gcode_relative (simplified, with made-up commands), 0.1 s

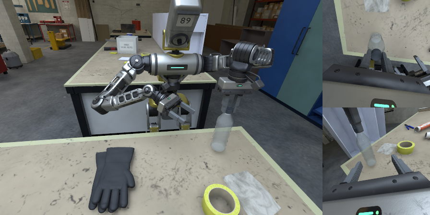R 425 -21 158, 66 70 -26, 73 -69 0, 84. L 485 118 220, 0 0 -100, -8 -100 0, 28. Camera 952 -222 523, -85 14 -51, 14 99 3

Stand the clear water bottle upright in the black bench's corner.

T1 G91 G1 X-2.4 Y-2.5 Z1.5
T2 G91 G1 X-1.4 Y16.4 Z-0.4 A0.0 B0.2 C1.8 S18.7
